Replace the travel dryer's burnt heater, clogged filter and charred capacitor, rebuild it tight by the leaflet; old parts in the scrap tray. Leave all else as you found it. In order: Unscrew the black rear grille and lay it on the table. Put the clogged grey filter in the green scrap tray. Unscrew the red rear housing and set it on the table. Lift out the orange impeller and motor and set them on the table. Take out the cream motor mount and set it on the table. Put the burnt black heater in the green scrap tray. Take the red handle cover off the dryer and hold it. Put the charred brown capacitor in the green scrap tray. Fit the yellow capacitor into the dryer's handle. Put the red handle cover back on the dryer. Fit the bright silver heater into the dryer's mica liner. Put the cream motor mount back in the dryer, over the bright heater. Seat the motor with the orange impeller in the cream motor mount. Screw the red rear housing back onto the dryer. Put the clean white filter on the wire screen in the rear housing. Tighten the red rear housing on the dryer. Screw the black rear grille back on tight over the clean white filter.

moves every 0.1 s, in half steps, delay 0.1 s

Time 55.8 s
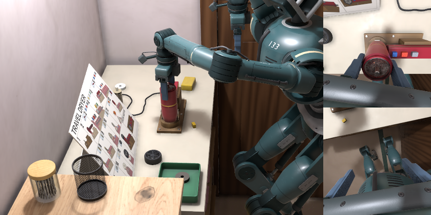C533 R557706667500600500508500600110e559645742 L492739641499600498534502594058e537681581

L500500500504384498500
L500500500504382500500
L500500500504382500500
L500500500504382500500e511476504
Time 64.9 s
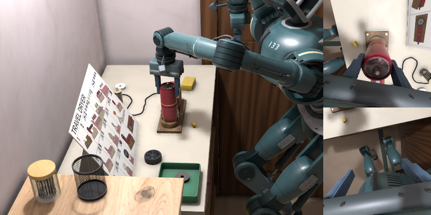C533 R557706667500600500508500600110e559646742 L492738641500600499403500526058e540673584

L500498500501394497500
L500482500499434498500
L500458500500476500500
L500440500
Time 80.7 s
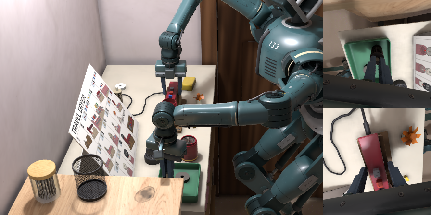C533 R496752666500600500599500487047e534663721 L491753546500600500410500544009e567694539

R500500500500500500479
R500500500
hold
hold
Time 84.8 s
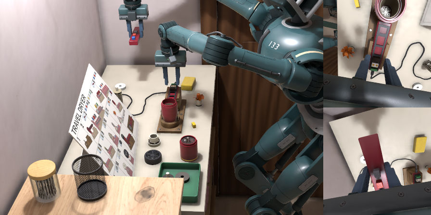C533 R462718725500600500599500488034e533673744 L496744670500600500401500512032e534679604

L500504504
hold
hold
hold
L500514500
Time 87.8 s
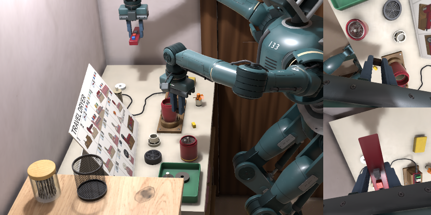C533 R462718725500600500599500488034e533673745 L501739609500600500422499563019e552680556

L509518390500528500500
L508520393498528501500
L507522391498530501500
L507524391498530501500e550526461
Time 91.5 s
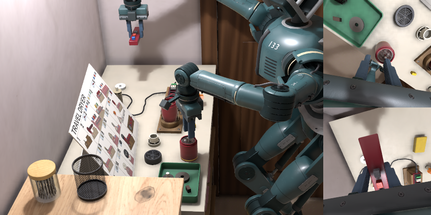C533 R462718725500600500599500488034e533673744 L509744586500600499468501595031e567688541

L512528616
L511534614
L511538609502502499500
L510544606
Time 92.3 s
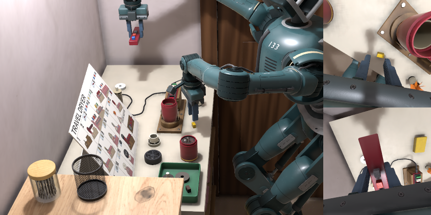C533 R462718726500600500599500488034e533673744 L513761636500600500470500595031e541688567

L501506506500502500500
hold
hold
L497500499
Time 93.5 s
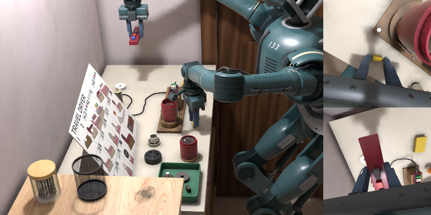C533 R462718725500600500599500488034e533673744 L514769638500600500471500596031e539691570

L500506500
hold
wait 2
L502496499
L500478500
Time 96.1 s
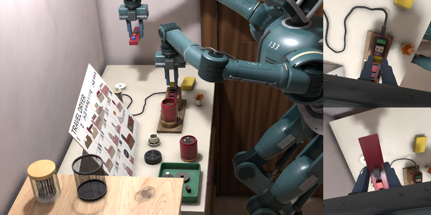C533 R462718725500600500599500488034e533673744 L496745671500600500599500488019e530692604

L501528502
L501532502
L501526502
L502516499
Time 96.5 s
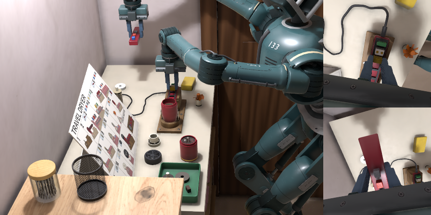C533 R462718725500600500599500488034e533673744 L496751671500600500599500488019e530695604

hold
hold
L500502500500500500512
L500500500
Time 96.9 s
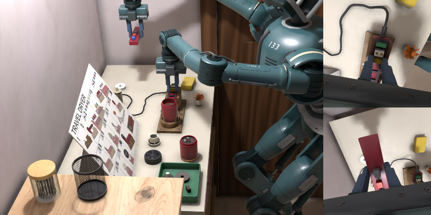C533 R462718725500600500599500488034e533673744 L496752671500600500599500488019e530696603

hold
hold
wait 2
L500496500
L500476500
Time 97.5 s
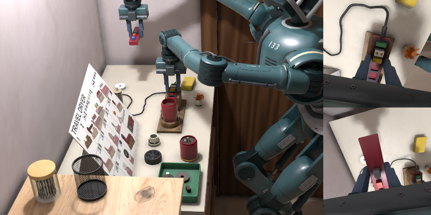C533 R462718725500600500599500488034e533673744 L496752671500600500599500488031e529696603

R501500497 L499458498
R508502485 L496454486
R517506470 L492462468
R526512457 L483468440e508478455
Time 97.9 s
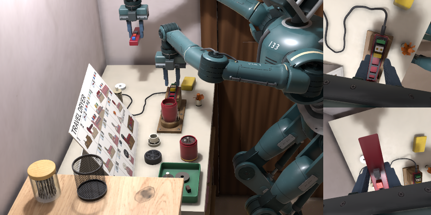C533 R462718724500600500599500488034e534673745 L496745670500600500599500488031e530692603

R530518446 L476472414
R537524437 L473478395
R539528431 L473486389
R540528430e501502502 L470488388
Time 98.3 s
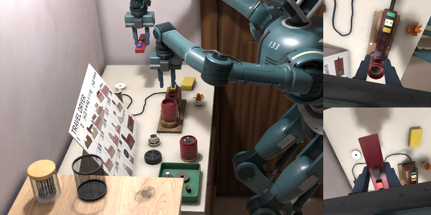C533 R469722713500600501599500488034e536671746 L491739653500600501599500488031e532689589

R543530427 L469490386
R543534427 L469496386498500501500
R541534426 L467498387
R541534428 L469500391
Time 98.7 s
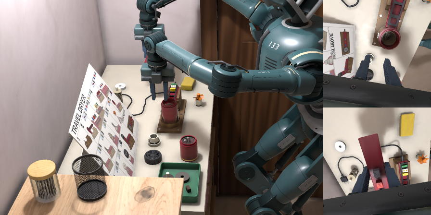C533 R479729697500600501599500488034e535670745 L484737628500600501599500488031e537690574

R543534427 L472504398
R542534430498500501500 L479508422
R539534433 L486508447
R536534439 L492506473
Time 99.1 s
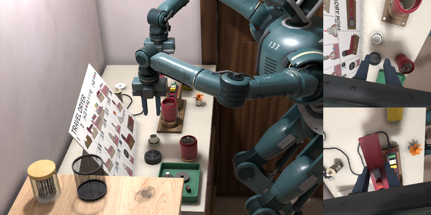C533 R488737681500600500599500487034e533670739 L479737606500600500599500488031e541692565

R532532445e494494459
R525526455e496492462
R518520467
R510512484
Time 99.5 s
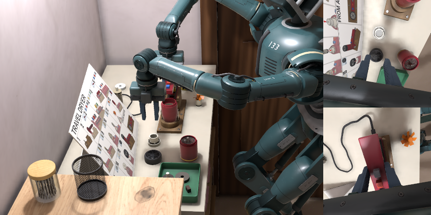C533 R494743670500600500599500487034e532669731 L478738603500600500599500488031e542693564

R503504497
hold
hold
hold
R500514500
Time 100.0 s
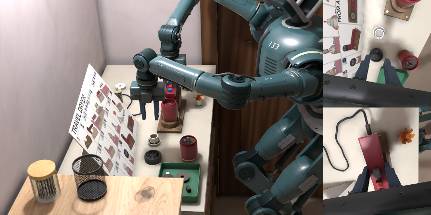C533 R496745667500600500599500487034e531669729 L478738603500600500599500488031e542693564

R500526500
R500530500
R500528500
R500516500
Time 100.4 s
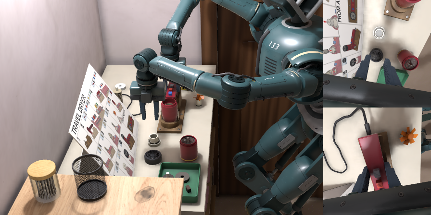C533 R496750667500600500599500487034e530671729 L478738603500600500599500488031e542693564

hold
hold
R500506500
R500512500
R500518500
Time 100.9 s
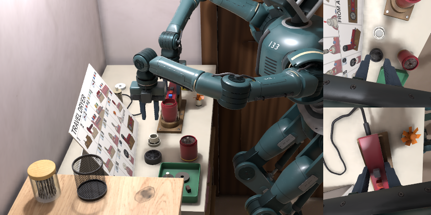C533 R496752667500600500599500487034e530672729 L478738603500600500599500488031e542693564

R500524500
R500528500
R500530500
hold
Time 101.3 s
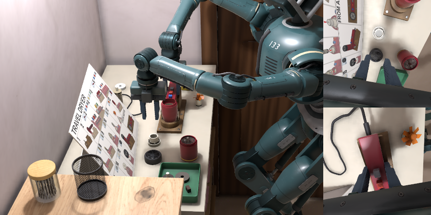C533 R496752667500600500599500487034e529672729 L478738603500600500599500488031e542693564

L497502499
R500520500
R500514500
R502508499
R502502499
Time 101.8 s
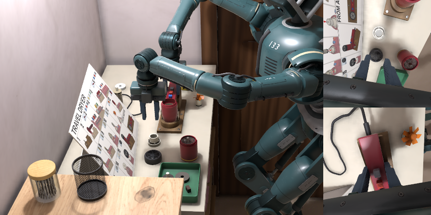C533 R496752667500600500599500487034e529672729 L478738603500600500599500488031e542693564

hold
hold
R500502500502500499513
hold
hold
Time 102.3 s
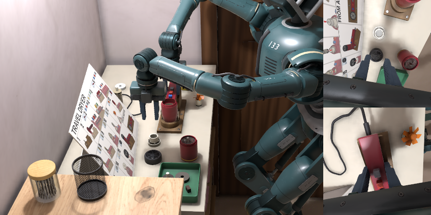C533 R496752667500600500599500487034e529672729 L478738603500600500599500488031e542693564

hold
R500496500
R500478500
R500458500
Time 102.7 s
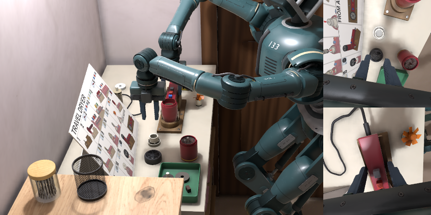C533 R496752667500600501599500487047e529672728 L478738603500600500599500488031e542693564

R499446503
R496446511
R486454526
R476464544499500498500
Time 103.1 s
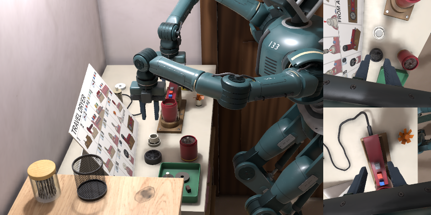C533 R496741668500600501599500487047e532668730 L478738603500600500599500488031e542693564

R469480561
R466492569
R473506557
R482512537
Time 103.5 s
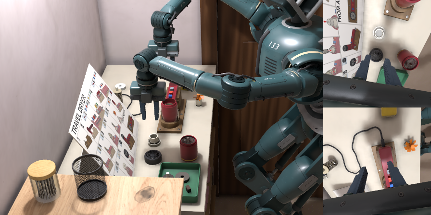C533 R490736680501600500599499487047e534668738 L478738603500600500599500488031e542693564

R491510518
hold
hold
R500500500
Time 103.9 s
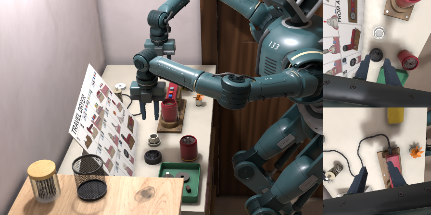C533 R487738685501600500599499487047e534670741 L478738603500600500599500488031e542693564

B500500501
B500499510
B500498525
B500498542
B500497555
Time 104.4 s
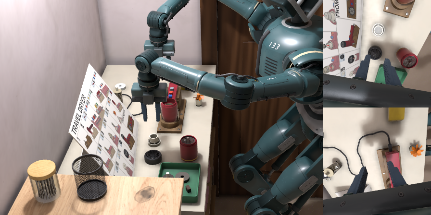C533 R486738681500600500600500491047e531670739 L480738599500600500600500492031e545693562

B501496563
B501496565
B500497559
B500498549
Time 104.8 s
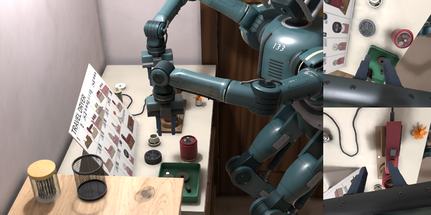C533 R485738659501600500600499509047e518670724 L493738577500600500600500510031e564693552

B500498534
B500499517
hold
hold
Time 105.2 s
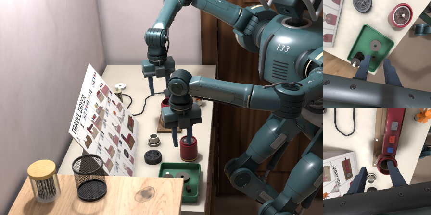C533 R486738645500600501598499520047e512670714 L504738564500600500598500521031e577693548

hold
hold
R484498514500500500470
R465496529
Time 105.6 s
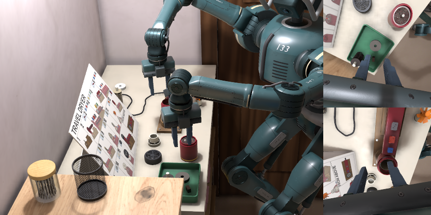C533 R486738645500600500598500520047e512670714 L503738565500600500598500521031e577693548

R443500548
R429506562
R417510569
R415512573
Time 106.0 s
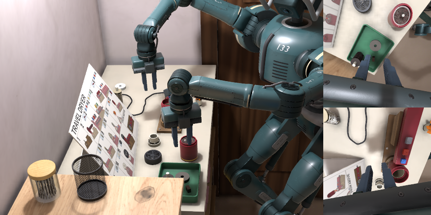C533 R474738655501600500598499520018e511673719 L503738565500600500598500521031e577693548

R415514573
R414516571e484542514
R417518572
R425520566
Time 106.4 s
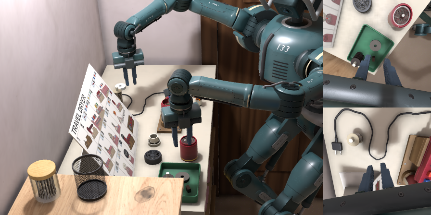C533 R455741671501600500598499520017e508681723 L503738565500600500598500521031e577692548

R443518548
R462516531
R480510514
hold
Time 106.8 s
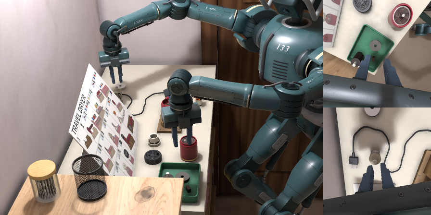C533 R442745682501600500598499520017e505687722 L503738565500600500598500521031e577692548

hold
hold
R500514500
R501530502
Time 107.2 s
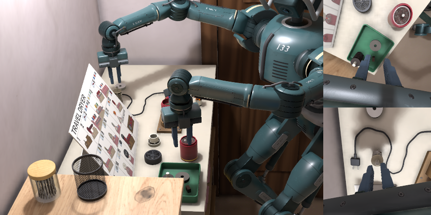C533 R441746683500600500598500520017e505688722 L503738565500600500598500521031e577692548

R501536502
R500532500
R500518500
hold
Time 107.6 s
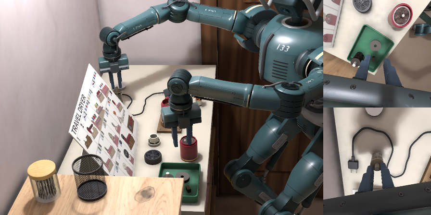C533 R441752683500600500598500520017e504690722 L503738565500600500598500521031e577692548

R500500500
R500500500501500502483
hold
hold
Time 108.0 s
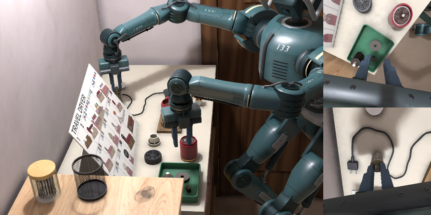C533 R441753683499600501598500520011e504691723 L503738565500600500598500521031e577692548

hold
R500496500
R502476499
R503454497
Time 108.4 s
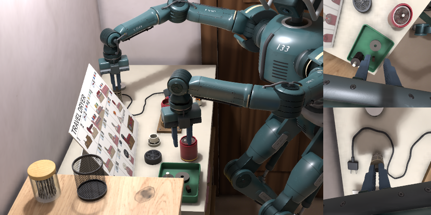C533 R441752683500600501598500520008e504690723 L503738565500600500598500521031e577692548

R512436488498498501500
R527428478499496498500
R545428464499494498500
R560434450500490500500
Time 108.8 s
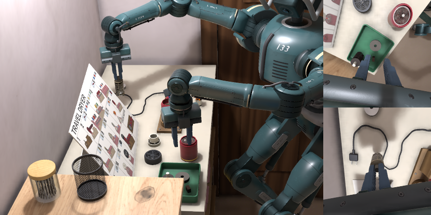C533 R446738679500600500598500522008e506684723 L503738565500600500598500521031e577692548

R573446439500488500500
R580458434500488500500
R583468431499488498500e517464490
R584474430499488498500
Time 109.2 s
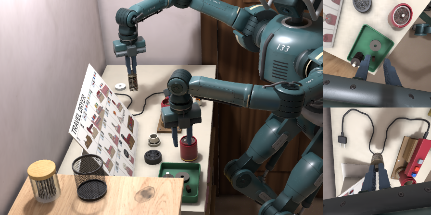C533 R462727666499600500595501530008e510676724 L503738565500600500598500521031e577692548

R587482431502488499500
R588488428500488500500
R581494432499488498500
R575498439499488498500
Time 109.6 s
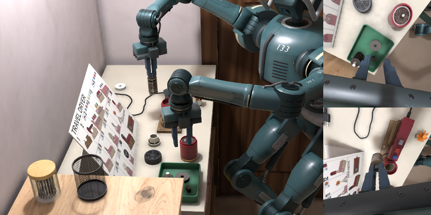C533 R481723651499600500592501539008e513670719 L503738565500600500598500521031e577693548

R561504452499492498500
R540506468500494500500
R518504483
hold
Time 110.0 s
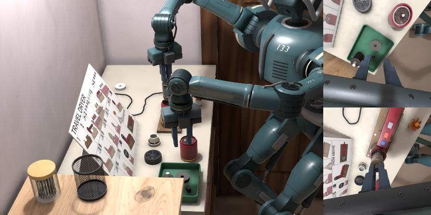C533 R493724642499600501590501545008e514667713 L503738565500600500598500521031e577693548

hold
hold
hold
R499514503499500498500
R499526503
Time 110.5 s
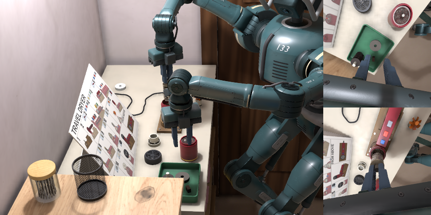C533 R493724641499600500590500545008e514667713 L503738565500600500598500521031e577693548

R501530502
R500528500
R500526500
R500524500
